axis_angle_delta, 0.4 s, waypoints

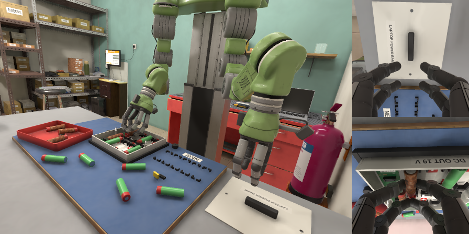R 447 -27 50, 54 0 -84, 1 100 0, 10, tips 19 -12 145, 18 14 145, -18 4 145, -18 -5 145. L 471 424 88, 0 0 -100, 100 -2 0, 31, tips 19 24 147, 18 -24 147, -18 -24 146, -18 24 146. Base. Camera 878 488 314, -78 -55 -28, -59 80 9

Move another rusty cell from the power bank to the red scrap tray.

right position: 0.0 -1.2 0.7; rotation: -0.74 0.26 -0.62 0.2; gripper: 0.0; thumb: 0.0 4.0 -3.0; index: 0.0 -5.3 -4.9; middle: 0.0 -5.0 -5.4; ring: 0.0 4.9 -5.3
left position: 0.0 -0.1 0.1; thumb: 0.0 0.0 0.0; index: 0.0 0.0 0.0; middle: 0.0 0.0 0.0; ring: 0.0 0.0 0.0
base: 0.0 0.0 0.0
